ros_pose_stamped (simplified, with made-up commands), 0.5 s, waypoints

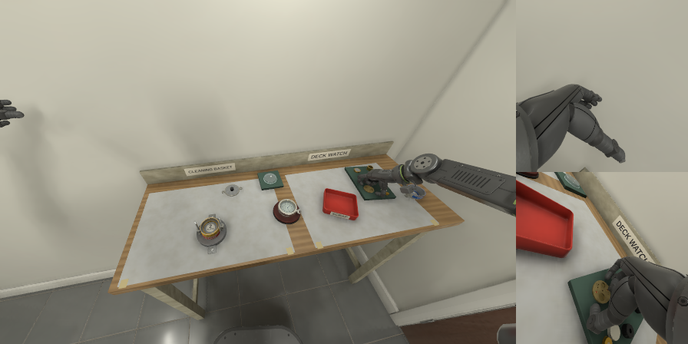R 553 -443 11, 0 0 -100, 82 58 0, 31, tips 13 9 91, 13 69 91, 6 36 63, -8 34 56, -18 33 51. L 500 501 367, 79 -58 -22, -58 -81 3, 81, tips 13 10 103, 18 -89 104, 3 -90 105, -11 -90 102, -24 -88 86. Base. Camera 135 -2 520, 72 -2 -69, -3 -100 0
right_pose: {position: {x: 0.5532, y: -0.4428, z: 0.0105}, orientation: {x: -0.460, y: -0.888, z: 0.001, w: 0.000}}
right_gripper: {position: 0.0309}
right_thumb: {thumb_x: 0.0130, thumb_y: 0.0094, thumb_z: 0.0908}
right_index: {index_x: 0.0130, index_y: 0.0694, index_z: 0.0911}
right_middle: {middle_x: 0.0055, middle_y: 0.0363, middle_z: 0.0626}
right_ring: {ring_x: -0.0084, ring_y: 0.0337, ring_z: 0.0559}
right_little: {little_x: -0.0181, little_y: 0.0329, little_z: 0.0506}
left_pose: {position: {x: 0.4998, y: 0.5007, z: 0.3667}, orientation: {x: 0.747, y: -0.230, z: 0.589, w: 0.204}}
left_gripper: {position: 0.0806}
left_thumb: {thumb_x: 0.0127, thumb_y: 0.0103, thumb_z: 0.1033}
left_index: {index_x: 0.0177, index_y: -0.0890, index_z: 0.1043}
left_middle: {middle_x: 0.0034, middle_y: -0.0895, middle_z: 0.1053}
left_ring: {ring_x: -0.0105, ring_y: -0.0901, ring_z: 0.1021}
left_little: {little_x: -0.0236, little_y: -0.0879, little_z: 0.0857}
base: {forward: 0.0000, left: 0.0000, turn_left: 0.000}

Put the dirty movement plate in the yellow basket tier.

right_pose: {position: {x: 0.5541, y: -0.4437, z: 0.0099}, orientation: {x: -0.460, y: -0.888, z: 0.001, w: 0.000}}
right_gripper: {position: 0.0105}
right_thumb: {thumb_x: 0.0137, thumb_y: 0.0216, thumb_z: 0.0909}
right_index: {index_x: 0.0139, index_y: 0.0575, index_z: 0.0915}
right_middle: {middle_x: 0.0055, middle_y: 0.0363, middle_z: 0.0627}
right_ring: {ring_x: -0.0085, ring_y: 0.0337, ring_z: 0.0559}
right_little: {little_x: -0.0179, little_y: 0.0329, little_z: 0.0507}
left_pose: {position: {x: 0.4999, y: 0.5007, z: 0.3667}, orientation: {x: 0.747, y: -0.230, z: 0.590, w: 0.204}}
base: {forward: 0.0000, left: -0.0002, turn_left: 0.000}
